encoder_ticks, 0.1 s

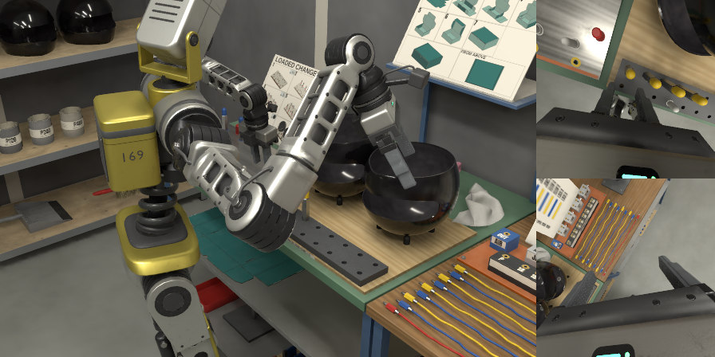R joints 162 89 -114 113 -95 115 -134, 337 -475 486, 43 -25 -87, -50 -86 0, 110. L joints 73 69 -93 134 64 -82 92, 328 258 155, 13 7 -99, 42 -91 -1, 36. Torso joints 476. Base. Camera -184 -1278 954, 29 84 -47, 94 -33 -2
3888,3066,749,3335,962,3354,529,110,2883,2838,988,3572,2775,1119,3097,36,476,0,0,2048

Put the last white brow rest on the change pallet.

3888,3067,749,3335,962,3354,528,110,2879,2686,978,3563,2726,1056,3263,36,476,0,0,2048
